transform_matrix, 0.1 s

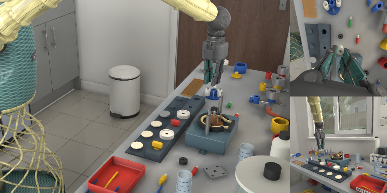R 909 -140 159, 0 0 -100, 78 -63 0, 20. Camera 680 -1482 747, -2 90 -45, 100 2 1
matrix: 0.626 0.780 0.000 0.909 0.780 -0.626 -0.003 -0.140 -0.002 0.002 -1.000 0.159; gripper: 0.020

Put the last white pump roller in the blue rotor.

matrix: 0.511 0.860 0.000 0.924 0.860 -0.511 -0.003 -0.085 -0.002 0.002 -1.000 0.157; gripper: 0.014
